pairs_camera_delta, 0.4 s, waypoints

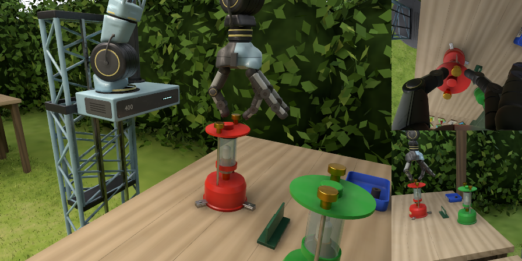R 109 -54 736, 0 95 31, 94 11 -32, 35, tips 0 -31 176, 30 122 159, 0 28 178, -30 121 161. Camera 426, 0 -95 -31

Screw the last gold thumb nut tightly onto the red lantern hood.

position x=+1 y=+0 z=+0 rotation rx=+0.4 ry=-38.5 rz=-12.4 grip=+1 thumb thumb_x=+0 thumb_y=+0 thumb_z=+0 index index_x=+0 index_y=+3 index_z=-3 middle middle_x=+0 middle_y=+0 middle_z=+0 ring ring_x=+0 ring_y=+5 ring_z=-5
